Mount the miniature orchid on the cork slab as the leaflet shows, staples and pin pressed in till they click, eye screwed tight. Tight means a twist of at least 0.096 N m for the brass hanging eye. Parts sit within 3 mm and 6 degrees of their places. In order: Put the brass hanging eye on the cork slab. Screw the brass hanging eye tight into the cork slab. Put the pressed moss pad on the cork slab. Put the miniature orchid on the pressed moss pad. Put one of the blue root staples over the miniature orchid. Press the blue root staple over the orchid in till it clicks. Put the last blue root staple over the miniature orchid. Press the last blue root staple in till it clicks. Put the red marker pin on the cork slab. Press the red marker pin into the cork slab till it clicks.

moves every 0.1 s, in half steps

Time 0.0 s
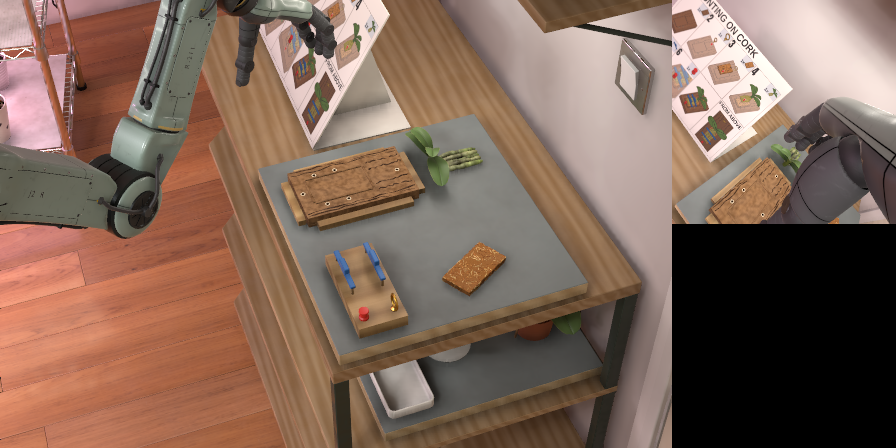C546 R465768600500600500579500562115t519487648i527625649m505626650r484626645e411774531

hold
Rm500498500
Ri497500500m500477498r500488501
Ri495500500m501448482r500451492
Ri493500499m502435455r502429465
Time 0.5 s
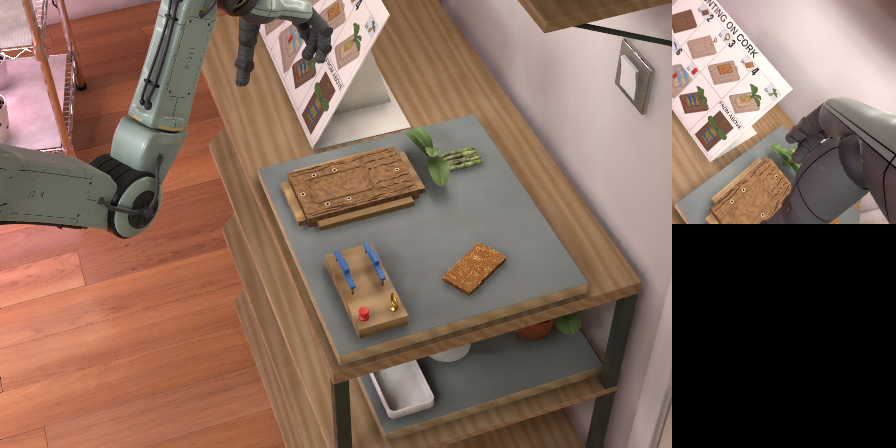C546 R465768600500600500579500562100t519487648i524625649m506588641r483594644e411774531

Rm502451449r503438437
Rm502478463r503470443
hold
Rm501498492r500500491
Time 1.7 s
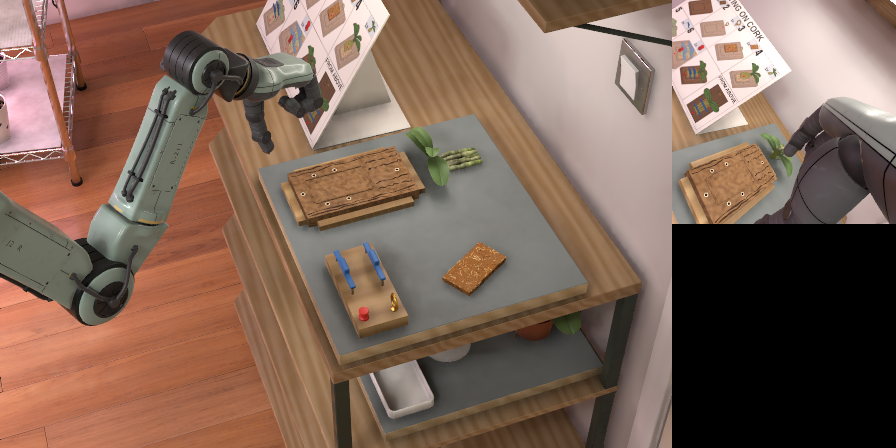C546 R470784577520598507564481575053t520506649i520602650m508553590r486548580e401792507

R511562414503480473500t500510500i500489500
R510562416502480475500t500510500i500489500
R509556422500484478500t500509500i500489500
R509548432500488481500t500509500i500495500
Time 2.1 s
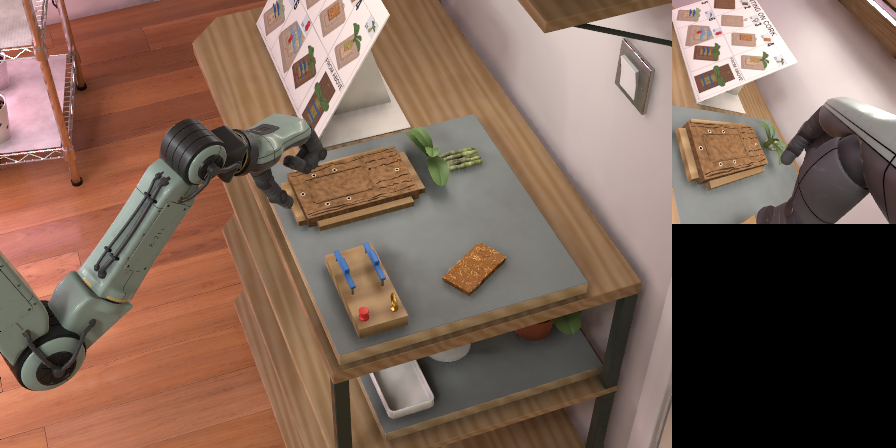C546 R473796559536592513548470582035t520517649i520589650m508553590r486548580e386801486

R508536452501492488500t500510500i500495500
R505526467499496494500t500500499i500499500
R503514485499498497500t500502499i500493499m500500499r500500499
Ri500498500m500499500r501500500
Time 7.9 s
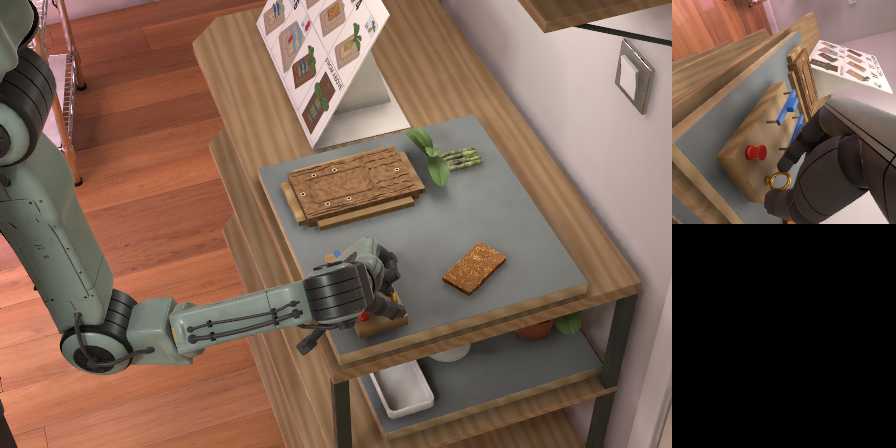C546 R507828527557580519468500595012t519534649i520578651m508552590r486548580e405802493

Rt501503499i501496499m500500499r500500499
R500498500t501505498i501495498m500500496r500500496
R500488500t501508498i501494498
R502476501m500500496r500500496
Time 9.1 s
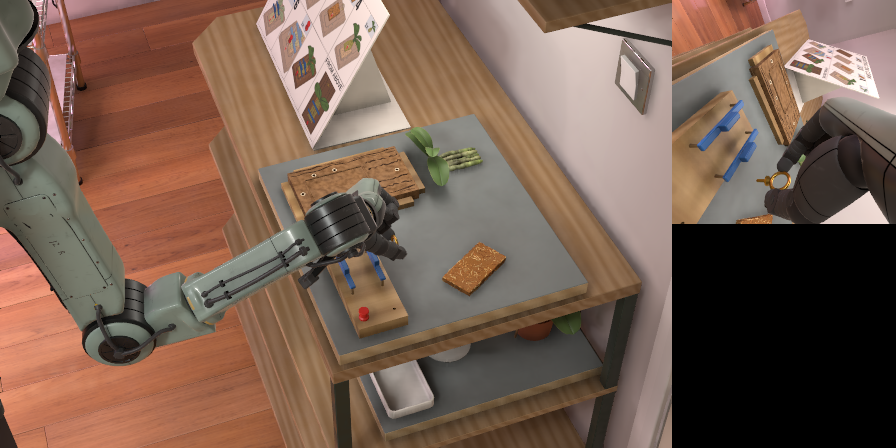C546 R508815549557580519468500595011t519535649i521577650m508552581r486549572e412801497

R507498617
R505502619
R505504619
R505508616
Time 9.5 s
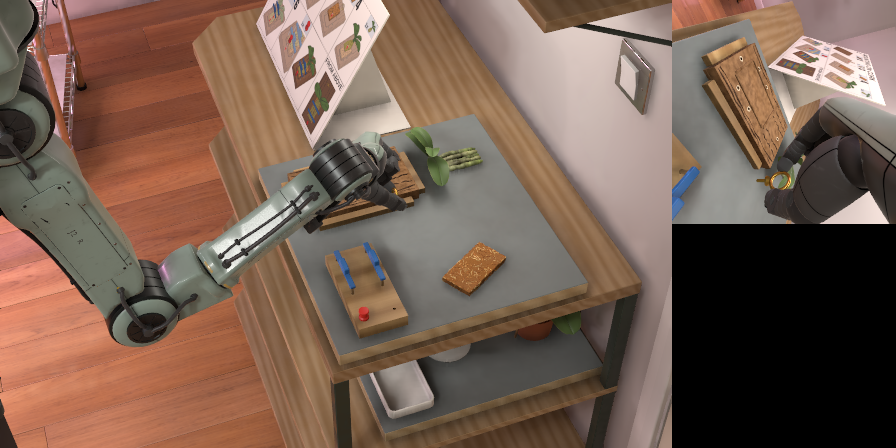C546 R509815575557580518468501595011t519535649i521577650m508552581r486549572e418800505

R504514613
R505516609
R504516592
R505518573
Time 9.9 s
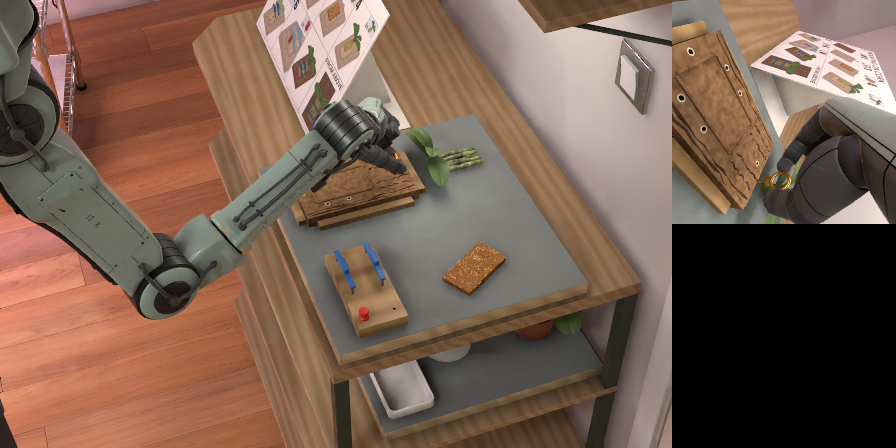C546 R510819599557580519468501595011t519535649i521577650m508552581r486549572e423796514

R504518548
R500516529
R498512513
R501504503
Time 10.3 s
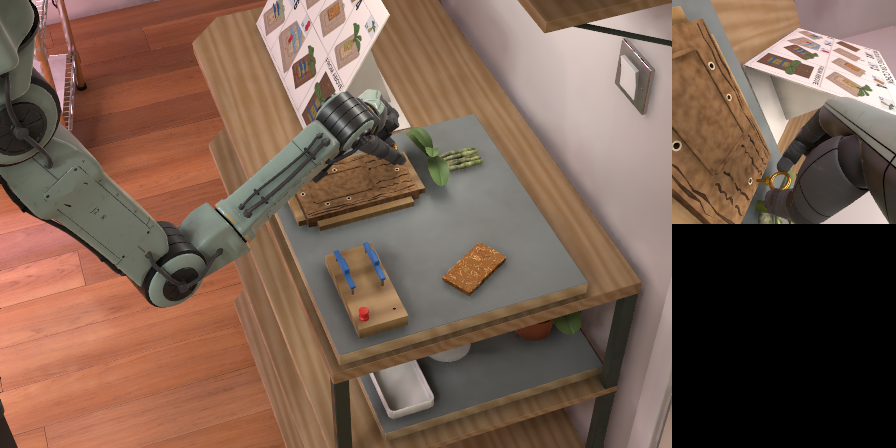C546 R510822606557580519468500595011t519535649i521577650m508552581r486549572e425795518

hold
hold
R502506497506498502500
R504510493512496503500
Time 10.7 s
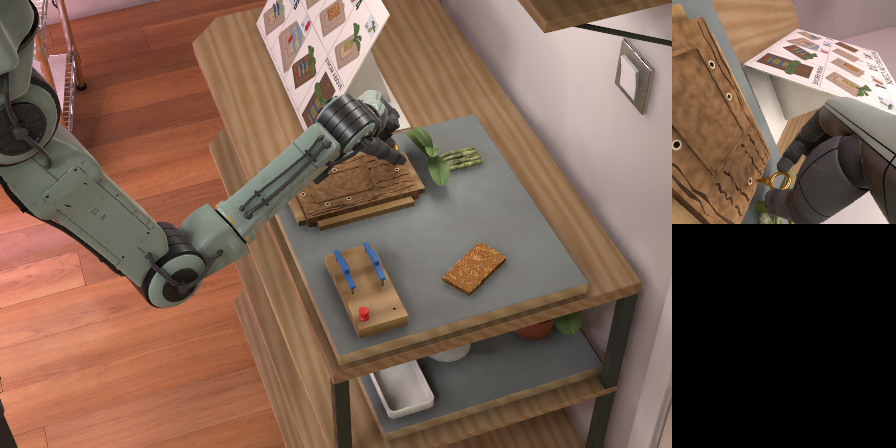C546 R510822606557580521467498594011t519535649i521577650m508552581r486549572e425795517

R504512493509496504500
R502512497506498502500
R501514498
R500514500
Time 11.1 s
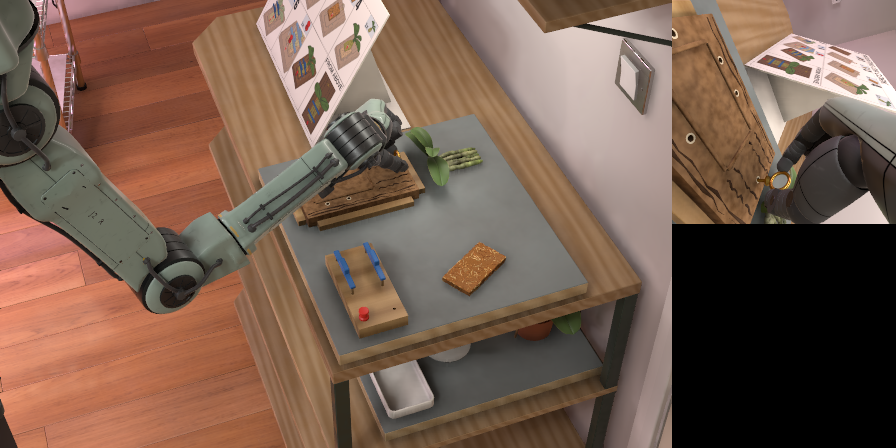C546 R511825605555579526466493594011t519535649i521577650m508552581r486549572e425796515

R499508502
hold
hold
Rt502506499r500501499
Rt501505499i500496499
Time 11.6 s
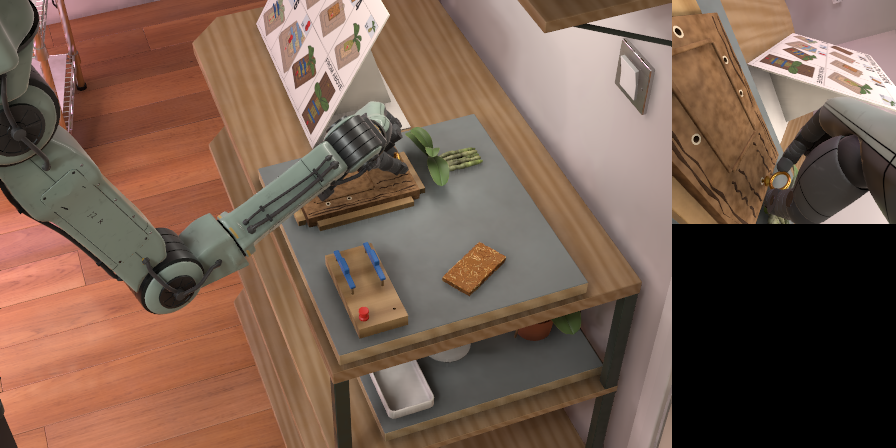C546 R511826606555579526466493594011t519535649i521577650m508552581r486550571e424796515

R500500500501500503500t500502500i500499500r501500500
Rt499500500i500501500r500499501
R500498500499500502500t500499500
Rt500499500i500501500
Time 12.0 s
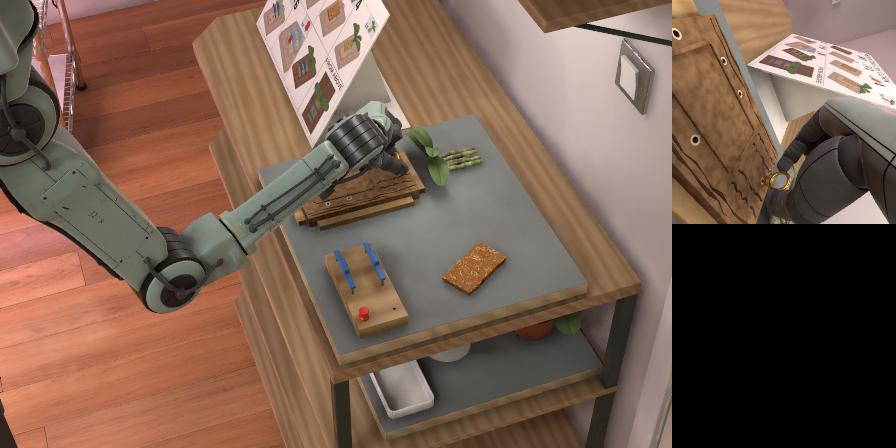C546 R511826606554580526466492594013t519534649i521579650m508552581r486549572e425796515

R500500500t501499500i500501500
R500500500501500503500t500497500i499503500
R503498499498506513500t500493500i499507500m500500503r500500502
R506496502493510524500t500492500i499507500m500499504r500499505
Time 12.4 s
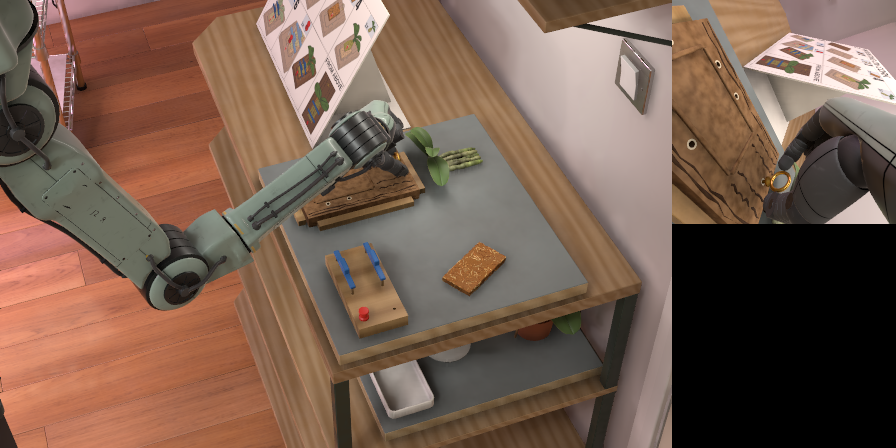C546 R511826605549584524469491595020t519529649i520583650m508552582r486549573e426795516

R507496504492512531500m500498505r500499506
R508498503491512532500i500503500m500499504
R508496503491512532500m500500503r500500503
R506496502491512532500m500501502
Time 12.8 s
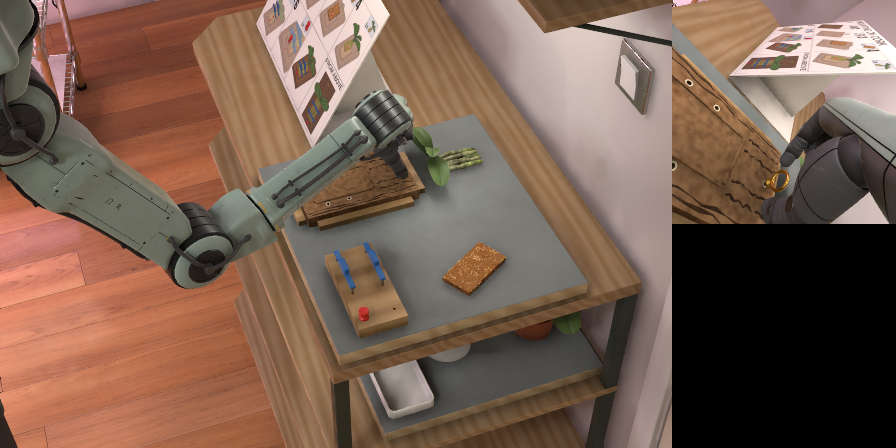C546 R511826606528595514480492598025t519525649i520587650m508551587r486548579e435790522

R506496502488512533500m500501502
R507496504488514533500m500501502
R507498504489514531500
R507500500488514528500
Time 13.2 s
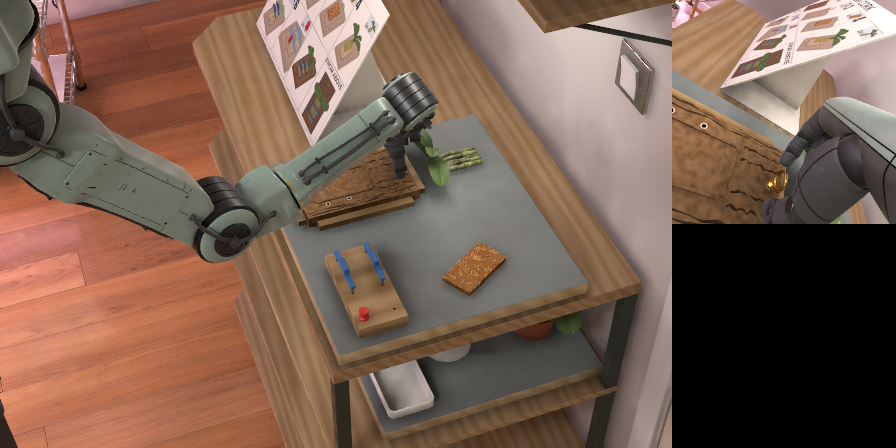C546 R512826606505600503492498600026t519525649i520588650m508552589r486548579e444783527

R513496484493524517500
R517494471499532504500
R508496467501536498500
R498498470502538497500
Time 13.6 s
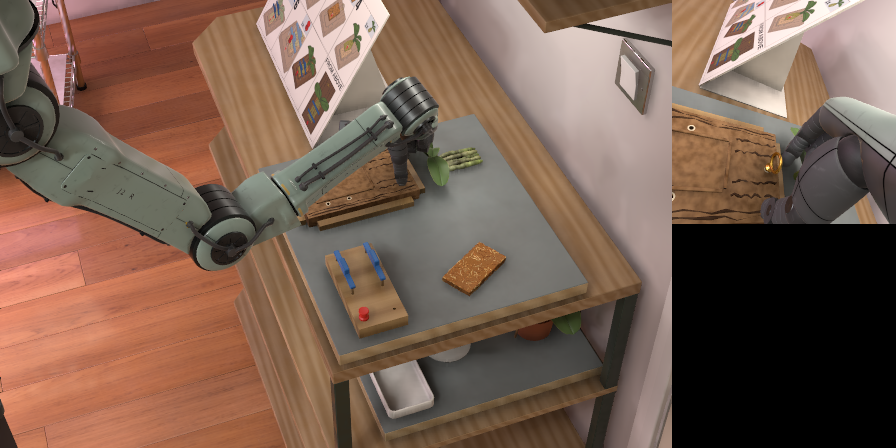C546 R514825600501600501517499599026t519525649i520588650m508552589r486548579e443784525

R490502475502536497500
R486502481502536497500
R479502484501536498500
R473502487501536498500
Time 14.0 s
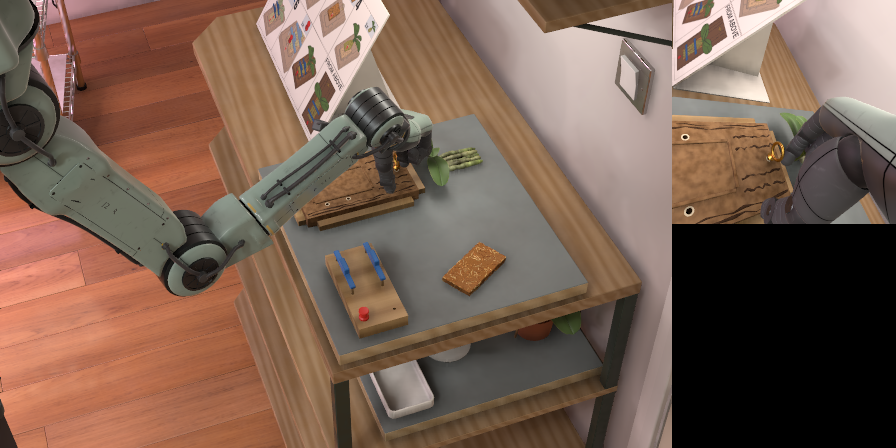C546 R511825596503600502544497590027t519525649i520590650m508552589r486548579e433792520

R467502495501536498500
R465502506501536498500i500497500
R466502516503536499500i500496500
R470502523503536499500
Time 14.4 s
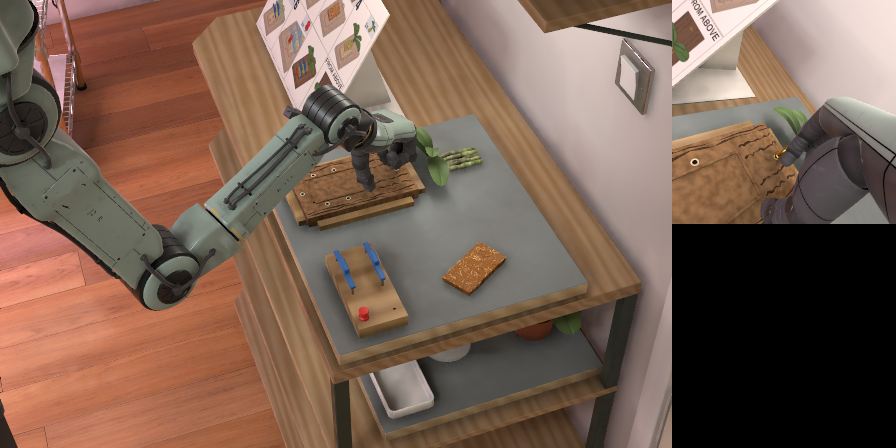C546 R504826597504600504568494573026t519525649i519587650m508552589r486548579e422796517

R477504531503534499500i500497499
R487502534503532499500
R499502531501520498500
R511502527
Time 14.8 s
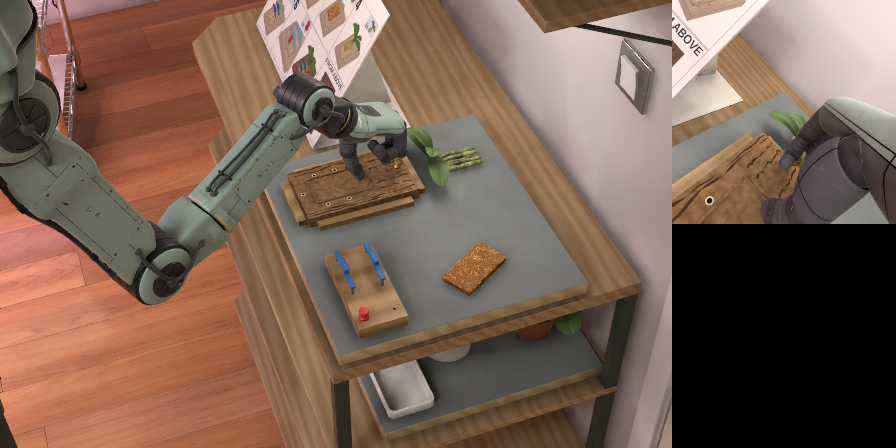C546 R502826603506600505581492558024t519525649i520583649m508552589r486548579e419796520

R519502518i499504501
R523502508499500502500i499505501
R526502498i499506501
R523502491i499506501
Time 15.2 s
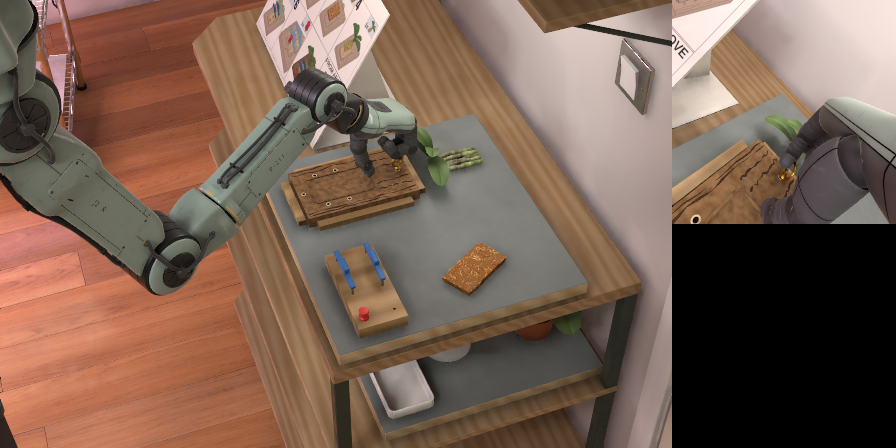C546 R507826605505600504581493558025t519525649i520585650m508552589r486548579e423795523

R518502483
R512500479i499505501
R504500476i499504500
R497502476
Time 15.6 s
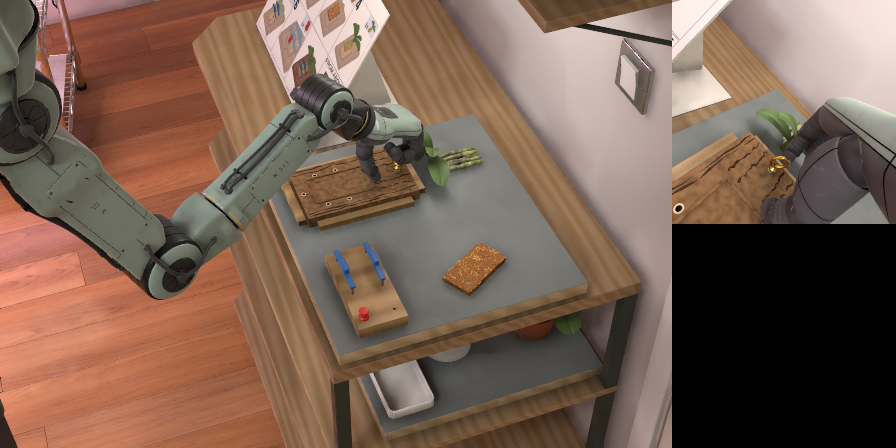C546 R508826600505600504581493558028t519525649i519592651m508552589r486548579e423795521

R488502478i499499499
R482500483i500496499
R477500492i500495499
R474500502i500494500
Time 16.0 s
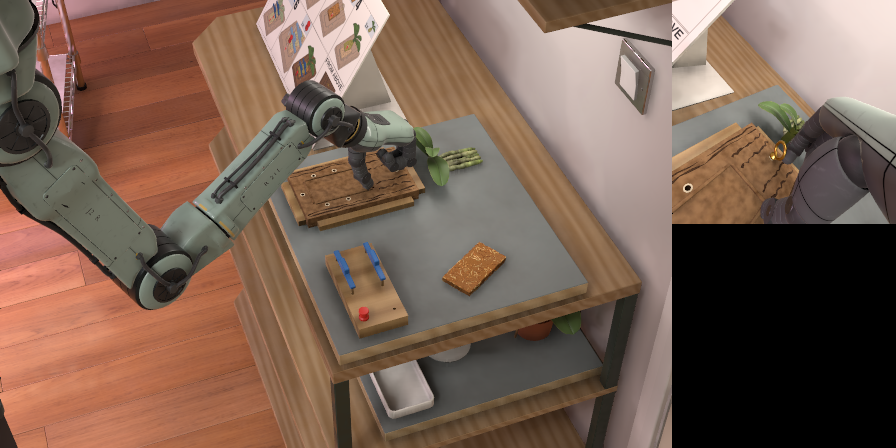C546 R505826598506600504581493558029t519524649i519592650m508552589r486548579e420797518

R478500512500500500500i501493500
R481500518i501493500
R486502524i501494499
R496504528
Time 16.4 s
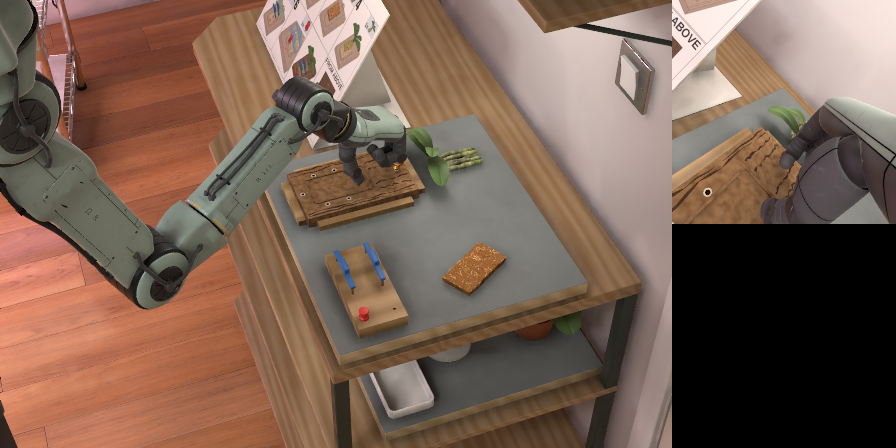C546 R501826601506600504581493558024t519524649i520583649m508552589r486548579e418797519

R508502527
R518500519i499503501
R525500509i499505501
R526500500i498507501
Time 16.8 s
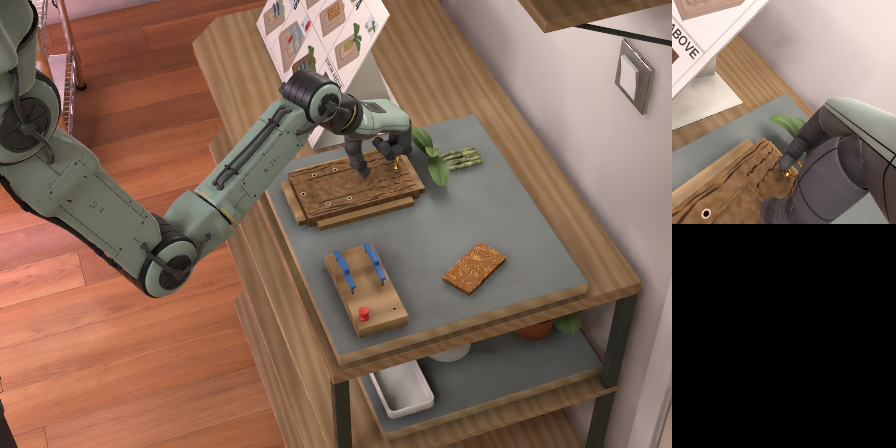C546 R504827605506600504581493559023t519525649i520582649m508552589r486548579e421795522

R526500493i498507501
R521500490i498507501
R514500490i499506501
Ri499506500
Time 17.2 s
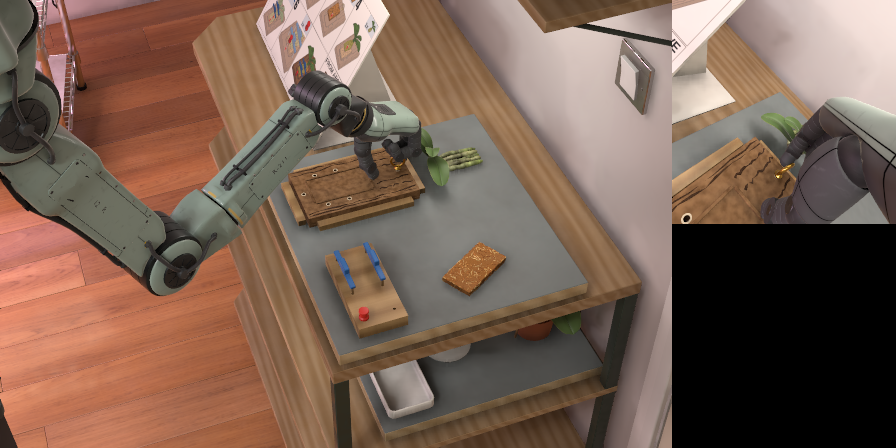C546 R508827604506600504581493559026t519525649i519588650m508552589r486548579e423794522

hold
hold
Ri500499500
hold
R501500496i500497500
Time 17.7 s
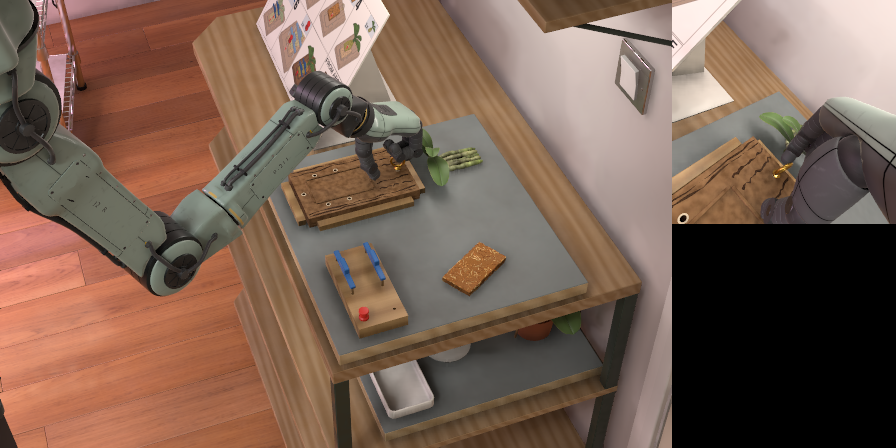C546 R508827603506600504581493558028t519525649i519591650m508552589r486548579e423794522

R504500486
R503500478i500496500
R497500476
R490500479i500495499
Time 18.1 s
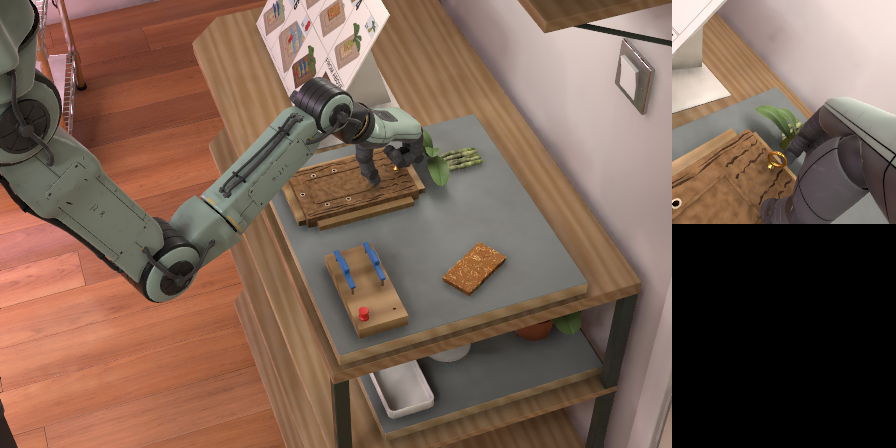C546 R508827599506600504581493558028t519525649i519590650m508552589r486548579e422795520

R484500485
R477502492i500495499
R476500501i500495500
R477500509
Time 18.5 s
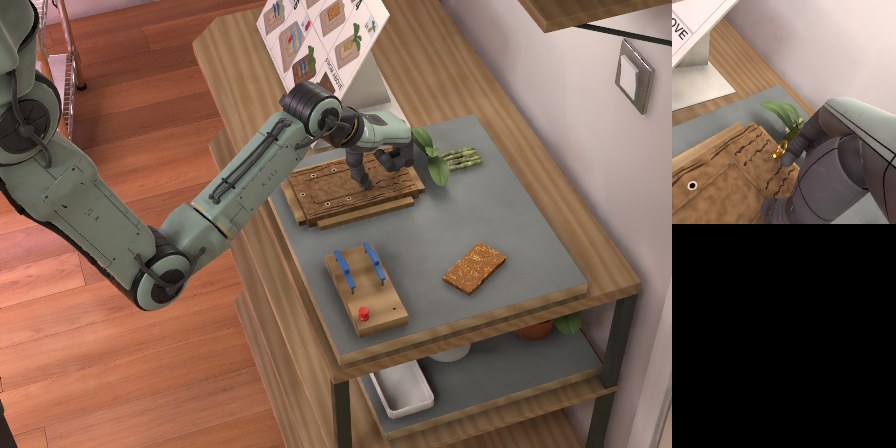C546 R504827598506600504581493558026t519525649i519587650m508552589r486548579e419797518

R480500516i500496500
R486502522
R495502526
R507502526i500502500
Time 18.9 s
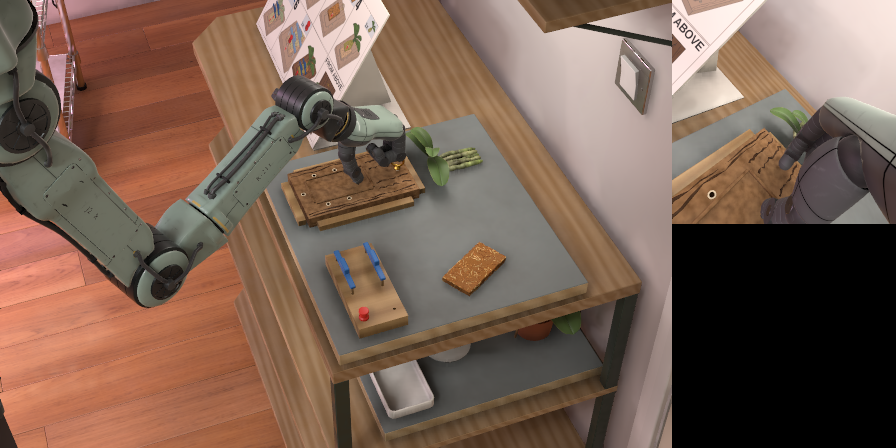C546 R501827602506600504581493558023t519524649i520581650m508552589r486548579e418797519

R515500522i499504500
R520500513i499507500
R524500507i499508501
R527500499i499509501
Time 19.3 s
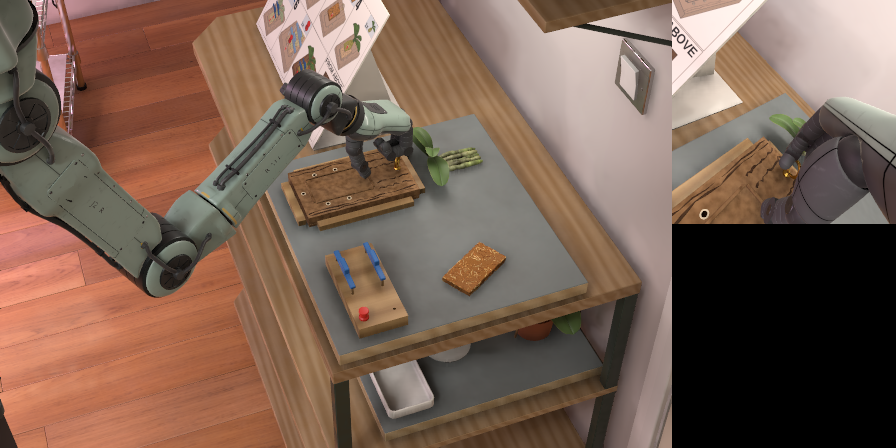C546 R505827605506600504581493559024t519525649i520584649m508552589r486548579e421795522

R525500490i499508501
R520500484
R513500480i498506500
R505500477
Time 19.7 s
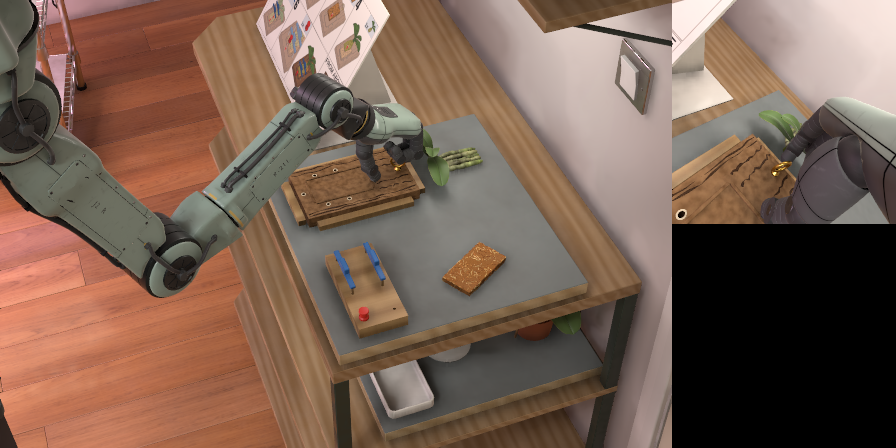C546 R509827602506600504581493558028t519525649i519592650m508552589r486548579e423795522

R498500474i499500500
R491500477i500497500
R484500485i500495500
R477502492i500493500
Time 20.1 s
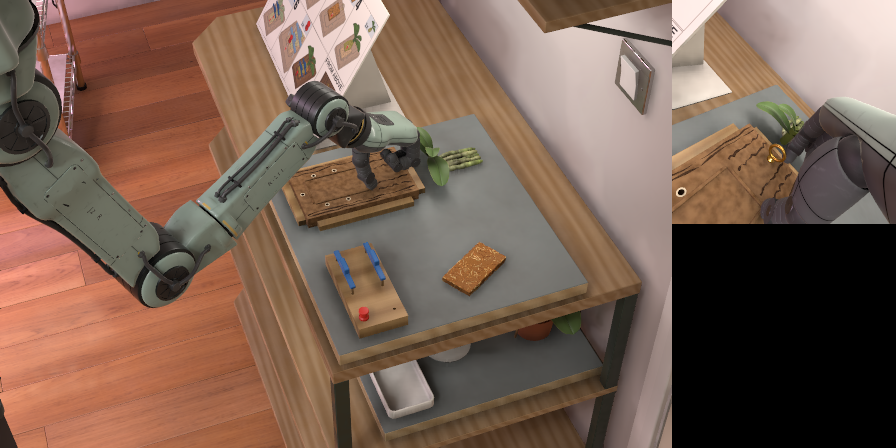C546 R506827598506600504581493558029t519524649i518593650m508552589r486548579e421796519

R477502499i500492500
R478502507i501492499
R480500516i501492499
R486500522
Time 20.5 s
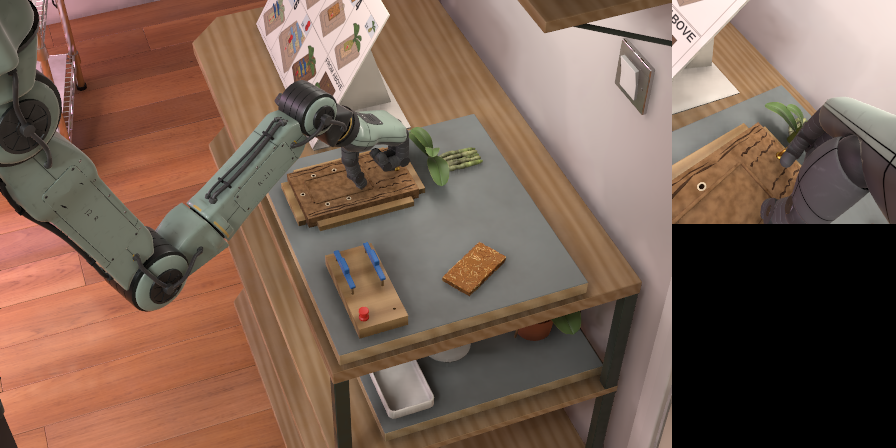C546 R502827599506600504581493558025t519524649i520585650m508552589r486548579e418797518

R492500526i500497500
R503500528
R512502525i499502500
R519500515i499504501
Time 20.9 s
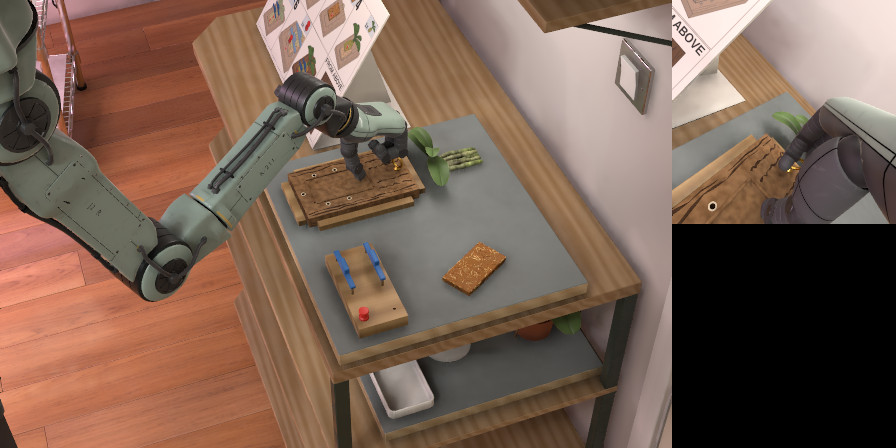C546 R503827605506600504581493558023t519525649i520581649m508552589r486548579e420796521

R524500507i499506501
R526500498i499507501
R525500490i499507500
R520500484i499507500
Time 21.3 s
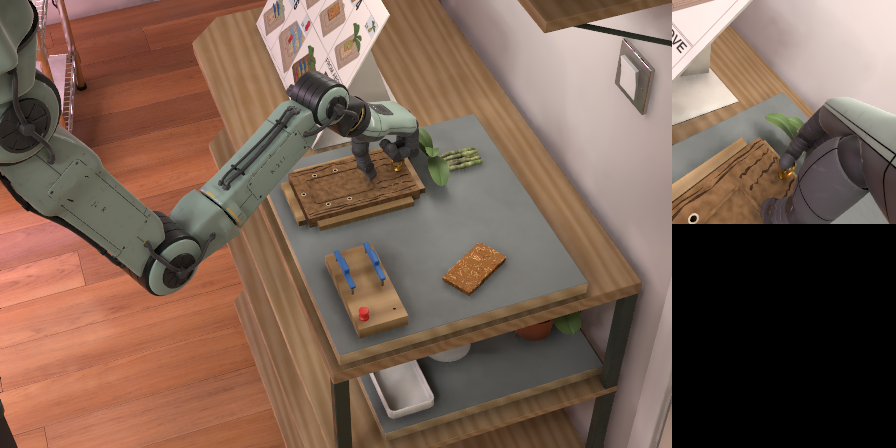C546 R507827604505600504581493559025t519525649i520584650m508552589r486548579e423795523

R514500478
R509500482i498506501
R505500489
Ri499500500
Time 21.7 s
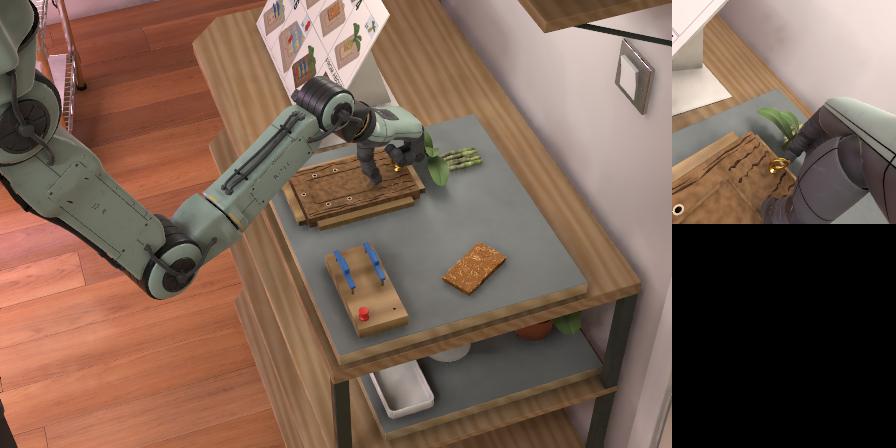C546 R509827601506600504581493558029t519525649i519593651m508552589r486548579e423795521

hold
Ri500496499
R502498504498500503500t500505500i500498500
R507498507493502510500t500508500i500499500
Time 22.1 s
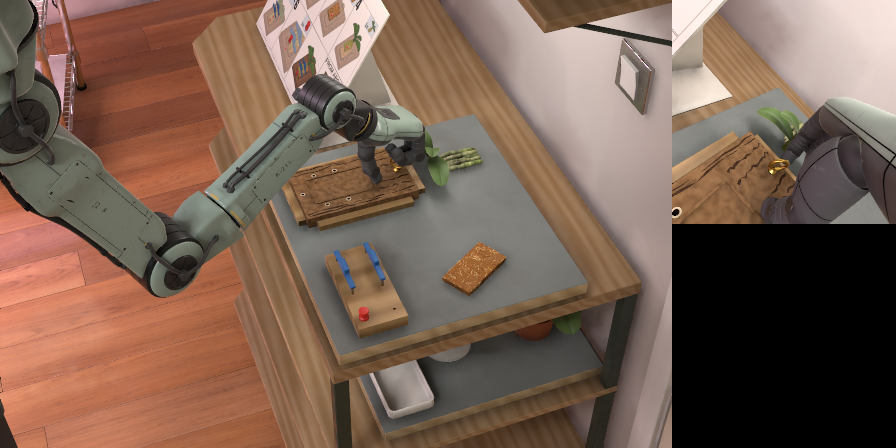C546 R509827602504600503581495558026t519527649i519591650m508552589r486548579e424794522

R508498510493502510500t500511500
R508500513497502505500t500511500
R507500512t500511500i501499500
R505498511498502499500t500500499i501495499
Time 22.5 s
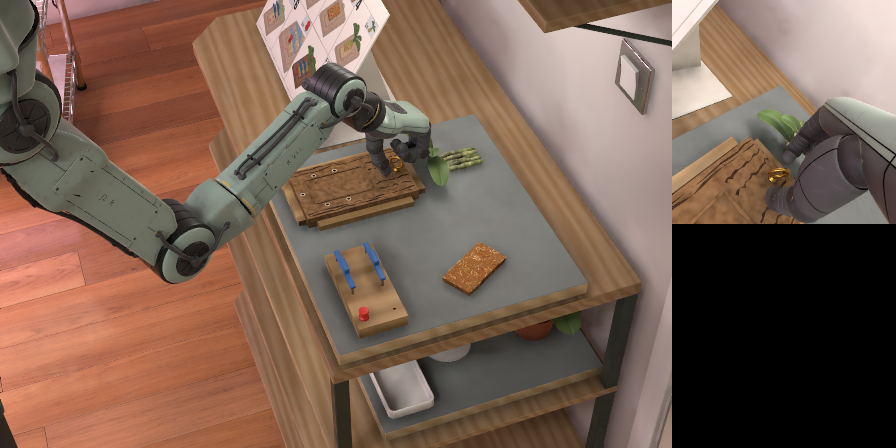C546 R511827604500600500582500557013t519540649i519591650m508552589r486548579e428792526

R506498509500504500500t501504498i502489499m500500499r500500499
R507498512t500501500i500497500m500500501r500500501
R506498509500502500500t500501501i500497501
Rt500500501i500496501r500500501
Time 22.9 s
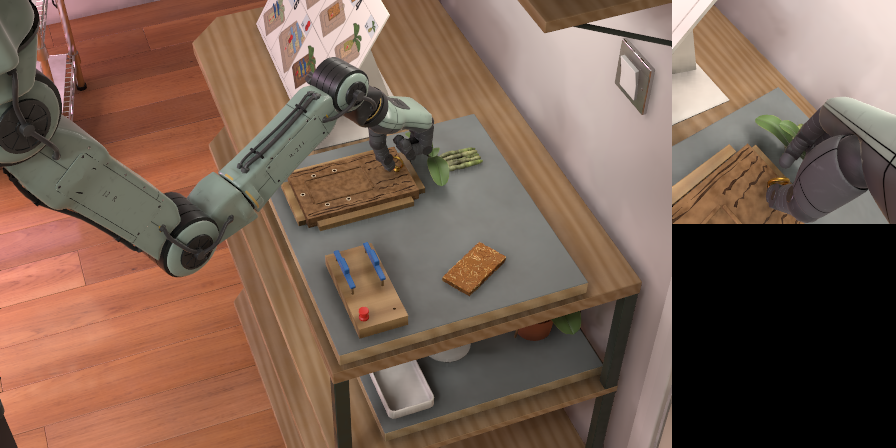C546 R512827606500600500583500555009t520540649i520585650m508552590r486548580e429791528

R500500500500502500500t500503500i501491500
Ri501489500
R498500499501502498500i501493500
Ri501494500
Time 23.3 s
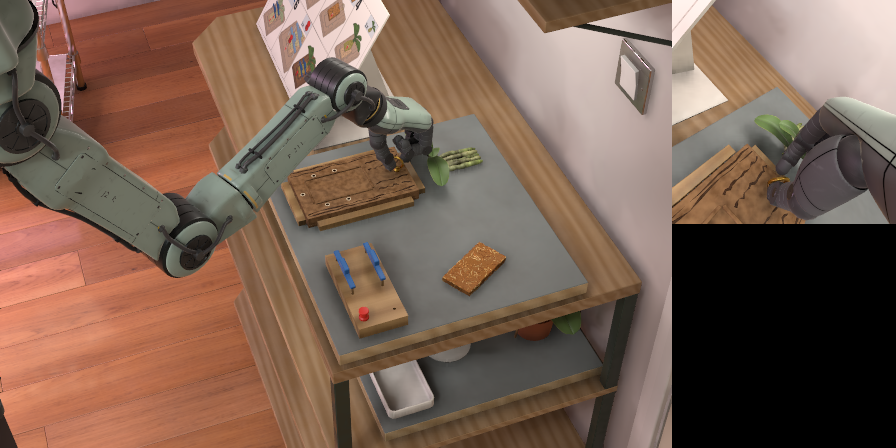C546 R512827606500600500584500554001t520543649i521574651m508552590r486548580e429791528

R500500500500510500500i500497499
R502500501500526500500t501506498i501492498m500500498r500500498
R500500500500536500500t500501500i500498500m499500500r501500500
R499500502500536500500t500502500i500498500
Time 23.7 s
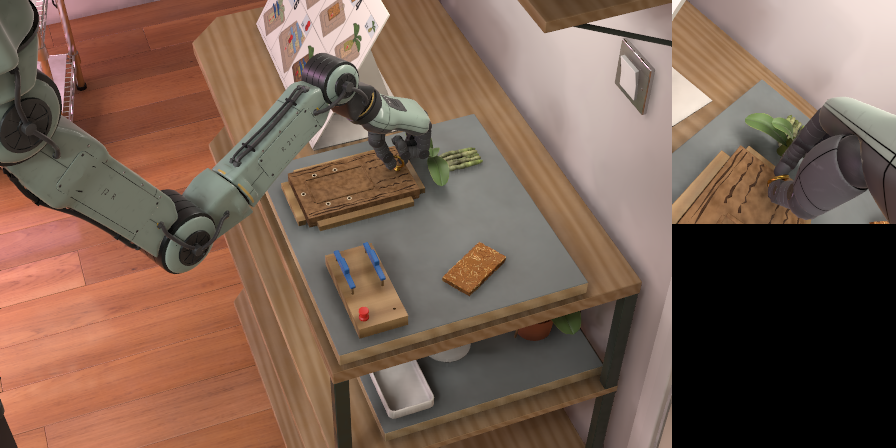C546 R512827606500600501593500536000t519544648i522569650m508552589r487548579e428790529

R499500502498536499500t501506498i501495498m500500498r500500498
R500500500497538501500t502513496i502489496m500500496r500500496
R500500500500538500500t501510497i501491497
R502498501500536500500t502509497i501493498m500500496r500500496
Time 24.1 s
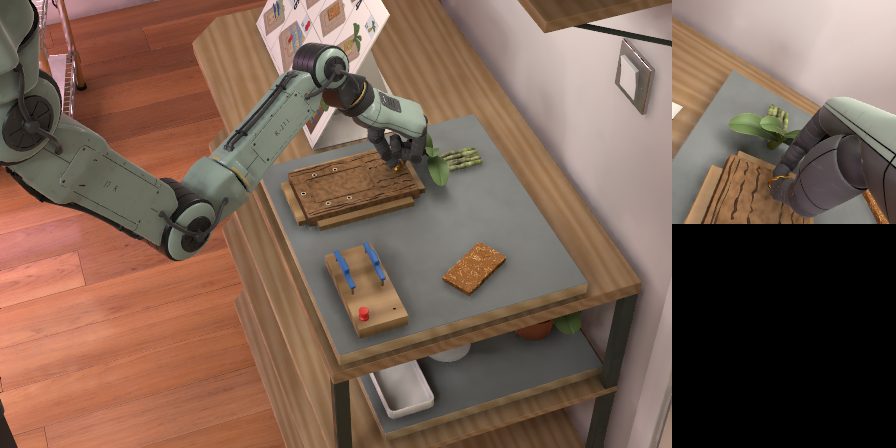C546 R512827606500600501600500508000t518548647i523564648m508552586r487548576e428789534

R500498500498536499500m500500496r500500497
R500498500498538499500r500500497
R501498503500538500500t503507498i500496498m500500496r500501497
R502498501499536502500t503505499i500497499m500500496r500501497
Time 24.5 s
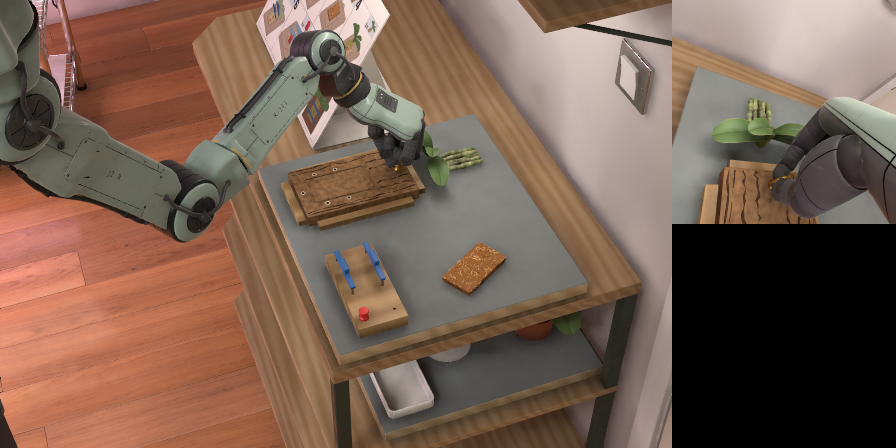C546 R512827606501600501598500479000t517548647i523564648m508553581r487549572e429785540

R502500501499536502500t504504499i500498499r500501497
R502500501500538500500t504504499m500500497r500501497
R502500501500538500500i500499500m500501497
R502498501499538502500t505504499m500501498r499502499
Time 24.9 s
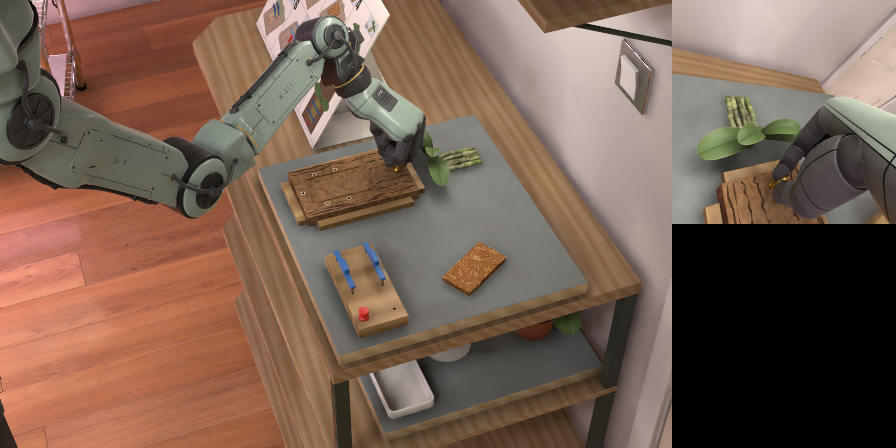C546 R512827606500600501588500452000t514546647i523565649m508553577r487550569e432780546

R502498501499536502500m500501500
R503500499497536501500t506504500i499500500r500500501
R503500499500538500500t507503500m500500502r500499502
R503500499500538500500t507503500i499502500m500499503r500499503
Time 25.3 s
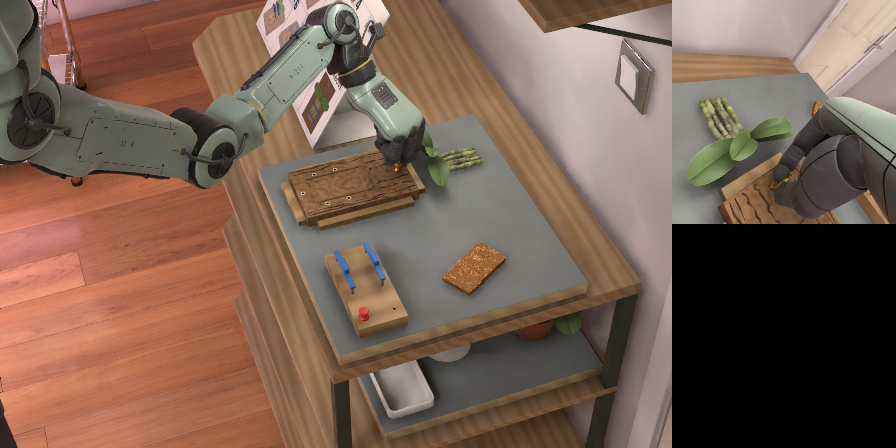C546 R512827606501600501571500430000t512545648i523565649m508554578r486550570e436772554

R501500498499530502500t508502500m500499504r500499503
Ri499502501m500499504r500499503
Ri499502501m500500504r500499503
Rt509504500i499501501
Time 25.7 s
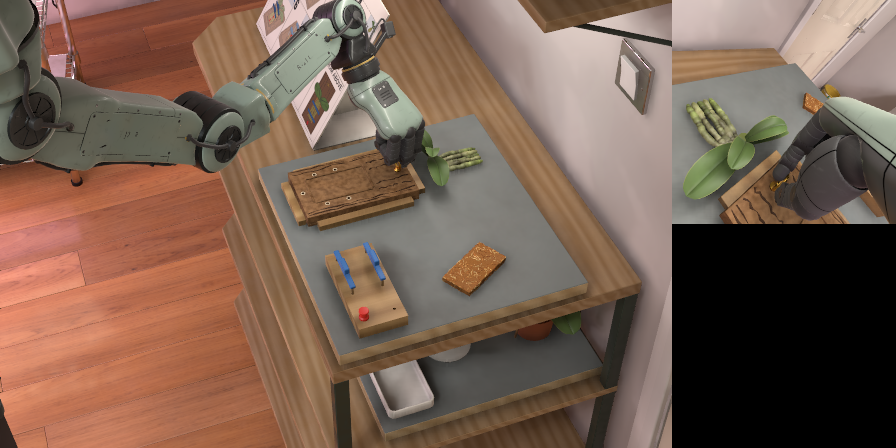C546 R512827606500600500564500424000t511544648i523565649m508553583r486549574e439767557

Rm500500501r500500501
R500500500500494500500t509501501i499505501
R500500500500478500500t509488502i498517502m500500502r500500502
R498500499500462500500t507474502i497529502m500500505r500499505
